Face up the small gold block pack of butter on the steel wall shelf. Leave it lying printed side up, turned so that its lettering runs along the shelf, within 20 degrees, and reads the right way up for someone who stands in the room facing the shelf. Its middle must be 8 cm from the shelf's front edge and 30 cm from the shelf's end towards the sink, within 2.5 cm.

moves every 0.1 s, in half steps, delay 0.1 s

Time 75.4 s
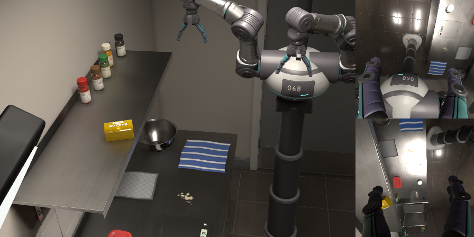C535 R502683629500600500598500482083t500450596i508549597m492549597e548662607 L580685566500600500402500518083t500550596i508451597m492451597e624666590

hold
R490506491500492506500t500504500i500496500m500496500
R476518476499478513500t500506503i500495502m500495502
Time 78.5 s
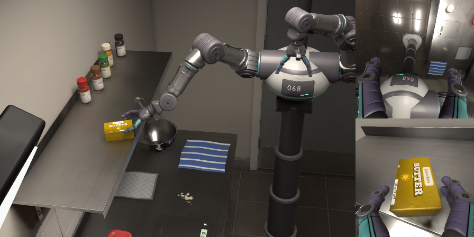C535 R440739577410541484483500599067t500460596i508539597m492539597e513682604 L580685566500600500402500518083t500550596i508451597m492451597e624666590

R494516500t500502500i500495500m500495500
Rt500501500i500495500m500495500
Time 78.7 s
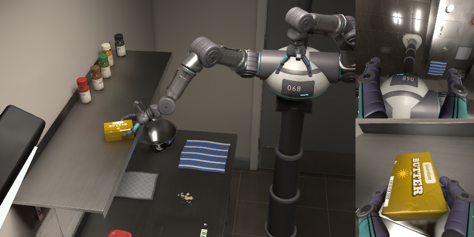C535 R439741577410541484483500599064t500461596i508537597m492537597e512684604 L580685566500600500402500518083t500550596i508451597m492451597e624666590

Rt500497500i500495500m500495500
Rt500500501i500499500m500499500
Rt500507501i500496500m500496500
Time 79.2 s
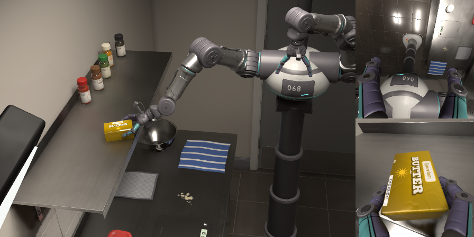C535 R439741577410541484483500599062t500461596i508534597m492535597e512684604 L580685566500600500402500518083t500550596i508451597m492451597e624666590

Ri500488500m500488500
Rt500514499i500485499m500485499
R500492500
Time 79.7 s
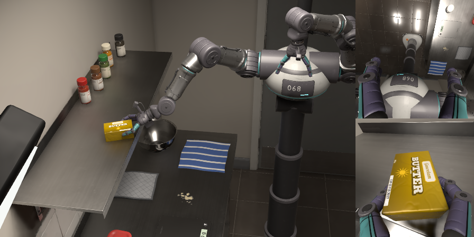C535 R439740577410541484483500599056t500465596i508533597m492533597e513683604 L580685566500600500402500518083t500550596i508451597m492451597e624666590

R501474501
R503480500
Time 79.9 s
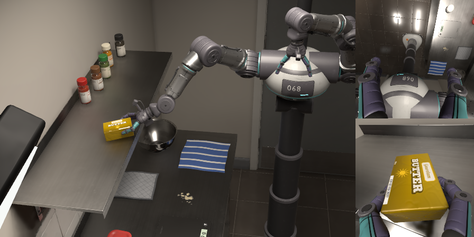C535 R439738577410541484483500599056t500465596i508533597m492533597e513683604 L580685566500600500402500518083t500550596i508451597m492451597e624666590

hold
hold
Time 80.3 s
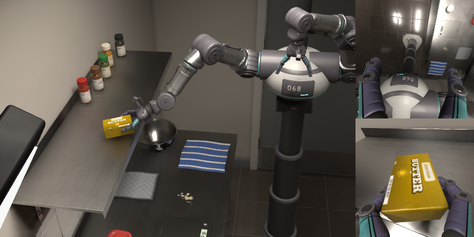C535 R439736577410541484483500599056t500465596i508533597m492533597e514681604 L580685566500600500402500518083t500550596i508451597m492451597e624666590

R494498495500480503500
R490498494500474500500
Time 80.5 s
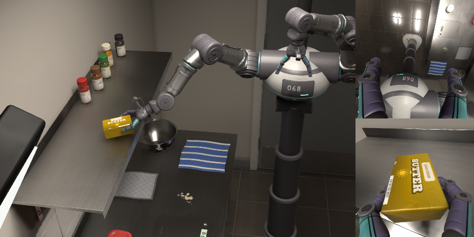C535 R439736576411540480478500597056t500465596i508533597m492533597e512681607 L580685566500600500402500518083t500550596i508451597m492451597e624666590

R487498494500468500500
R487498491500466500500
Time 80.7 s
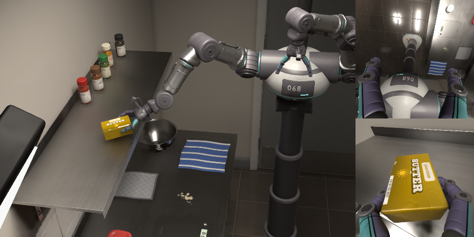C535 R438736575413541473470500596056t500465596i508533597m492533597e510681610 L580685566500600500402500518083t500550596i508451597m492451597e624666590

R487498488500466500500
R488498489500464500500
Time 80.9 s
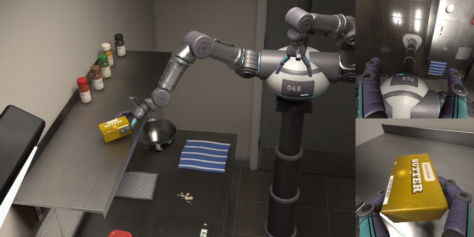C535 R436736574418541459455500589056t500465596i508533597m492533597e504684620 L580685566500600500402500518083t500550596i508451597m492451597e624666590

R488498489500464500500
R488500489500466500500
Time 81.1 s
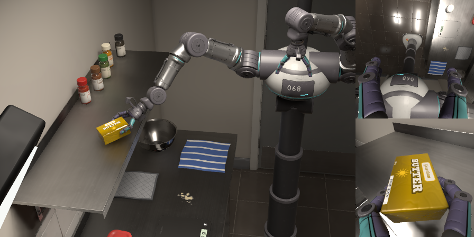C535 R435736572423541451446500584056t500465596i508532597m492533597e502685623 L580685566500600500402500518083t500550596i508451597m492451597e624666590

R487502488499464501500
R488504487499464501500
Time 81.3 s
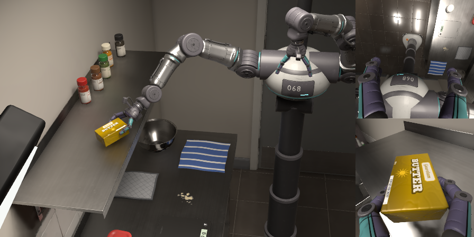C535 R433736571433541439433500574056t500465596i508532597m492533597e496694632 L580685566500600500402500518083t500550596i508451597m492451597e624666590

R489506488500466500500
R491506489500472500500
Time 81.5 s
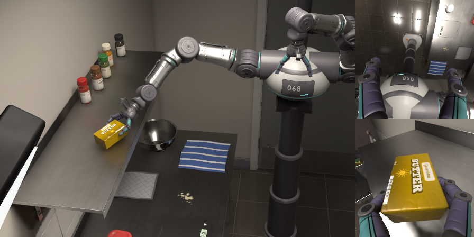C535 R432737569439541432425500567056t500465596i508532597m492532597e495698634 L580685566500600500402500518083t500550596i508451597m492451597e624666590

R491506495500478500500
R490504496500480500500
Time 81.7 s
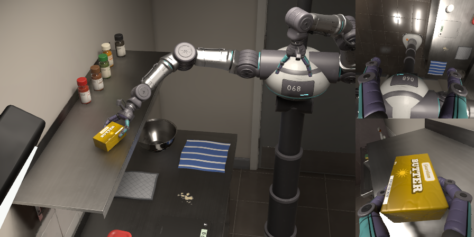C535 R431738568447541426418500558056t500465596i508532597m492532597e493705636 L580685566500600500402500518083t500550596i508451597m492451597e624666590

R490504496500480500500
R491508495500480500500
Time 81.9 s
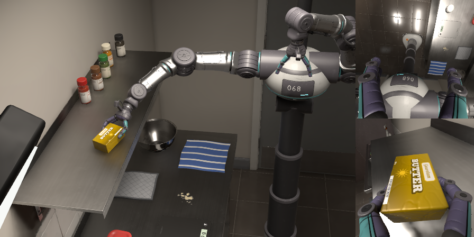C535 R430739568453542422414500551056t500465596i508532597m492532597e493710635 L580685566500600500402500518083t500550596i508451597m492451597e624666590

R495510490497482500500t500509500i500492500m500492500
R499510492496488502500t500501500i500499500m500499500
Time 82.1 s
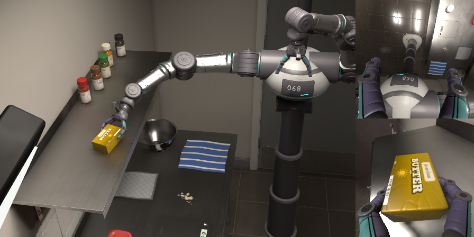C535 R428740567459542419411500545056t500465596i508532597m492532597e493712630 L580685566500600500402500518083t500550596i508451597m492451597e624666590

R501506499499496501500t500499500i500501500m500501500
R501502501
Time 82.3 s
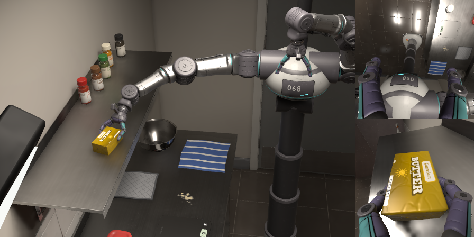C535 R428741566463540416408500540058t500464596i508533597m492533597e494714626 L580685566500600500402500518083t500550596i508451597m492451597e624666590

Rt500499500i500501500m500501500
hold
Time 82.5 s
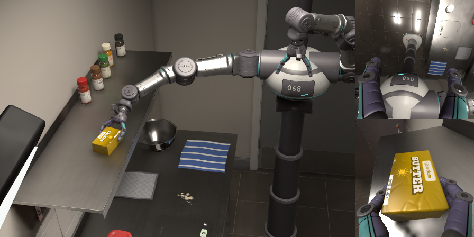C535 R428741566463540416408500540060t500463596i508535597m492535597e494714626 L580685566500600500402500518083t500550596i508451597m492451597e624666590

Rt500496500i500504500m500504500
R500500500t500492500i500507500m500507500
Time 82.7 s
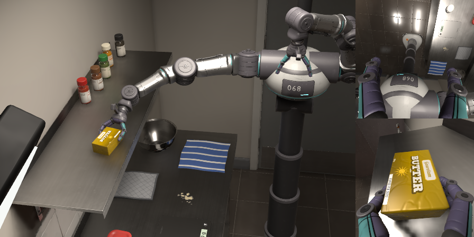C535 R428741566463541416408500540062t500462596i508535597m492535596e494714626 L580685566500600500402500518083t500550596i508451597m492451597e624666590

Rt500489499i500509500m500509500
Rt500494500
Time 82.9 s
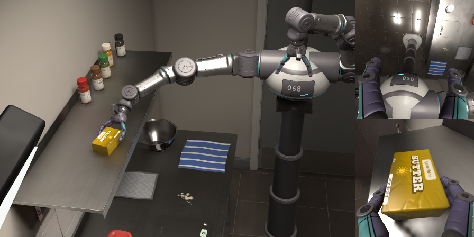C535 R428741566463541416408500540071t500457596i508540597m492540597e494714626 L580685566500600500402500518083t500550596i508451597m492451597e624666590

R501492501t500502500i500499500m500499500
R506476505504500498500t500502501i500501500m500501500
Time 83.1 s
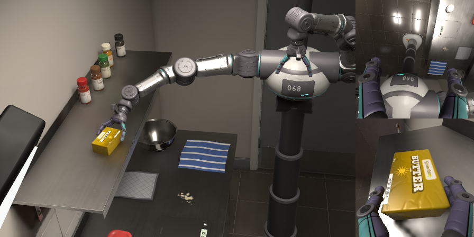C535 R428740566463541416408500540078t500454596i508543597m492543597e494714626 L580685566500600500402500518083t500550596i508451597m492451597e624666590

R512460508505500497500t500497500i500505500m500504500
R520452507510500495500t500495500i500507500m500507500
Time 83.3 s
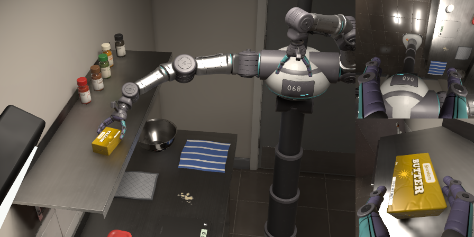C535 R429738567464543417408500540077t500455596i508543597m492543597e493712628 L580685566500600500402500518083t500550596i508451597m492451597e624666590

R524448506512500495500t500496500
R526444507512500495500e500478530
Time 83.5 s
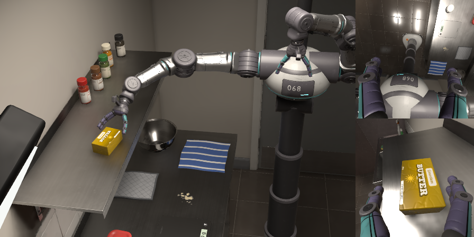C535 R432731568465548420408500540083t500450596i508549597m492549597e493707634 L580685566500600500402500518083t500550596i508451597m492451597e624666590

R536436505514500494500e502486531
R544428504515500492500e503494527
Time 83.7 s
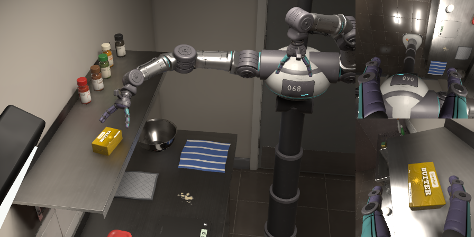C535 R436724568466553422408500540083t500450596i508550597m492550597e493705637 L580685566500600500402500518083t500550596i508451597m492451597e624666590

R543426506515500495500e502494513
R537434506514502496500e501488501
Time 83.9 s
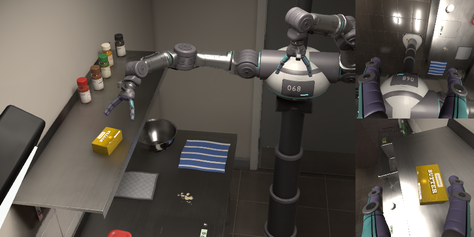C535 R440718569468557424408501540083t500450596i508550597m492550597e494705638 L580685566500600500402500518083t500550596i508451597m492451597e624666590

R526456504508502497500
R511482502
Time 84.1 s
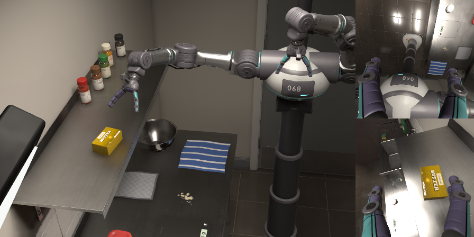C535 R444712569468561427409500540083t500450596i508550597m492550597e494704639 L580685566500600500402500518083t500550596i508451597m492451597e624666590

hold
hold
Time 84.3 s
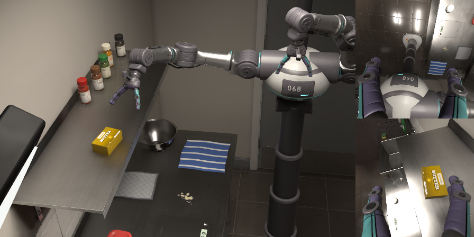C535 R444711570468561428409500541083t500450596i508550597m492550597e494704639 L580685566500600500402500518083t500550596i508451597m492451597e624666590

hold
hold
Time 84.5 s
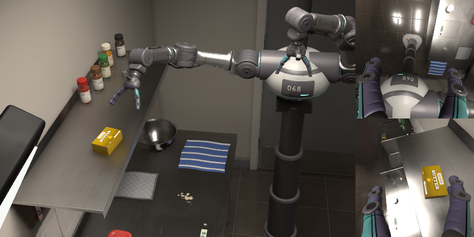C535 R444711570468561428409500540083t500450596i508550597m492550597e494704639 L580685566500600500402500518083t500550596i508451597m492451597e624666590

hold
hold
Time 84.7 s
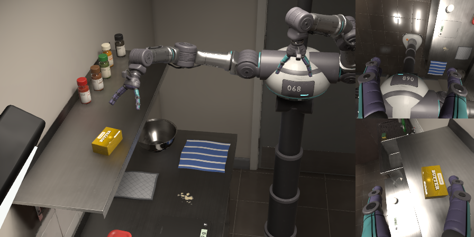C535 R444711570468561428409500540083t500450596i508550597m492550597e494704639 L580685566500600500402500518083t500550596i508451597m492451597e624666590

hold
hold
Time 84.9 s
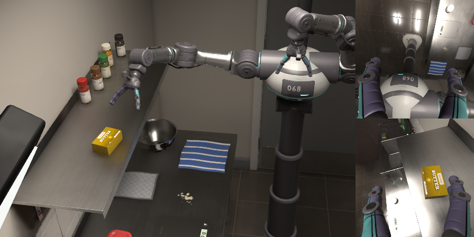C535 R444711570468561428409500540083t500450596i508550597m492550597e494704639 L580685566500600500402500518083t500550596i508451597m492451597e624666590

hold
hold
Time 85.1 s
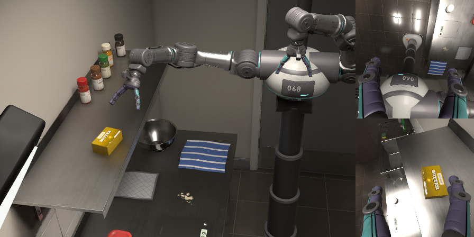C535 R444711570468561428409500540083t500450596i508550597m492550597e494704639 L580685566500600500402500518083t500550596i508451597m492451597e624666590

done
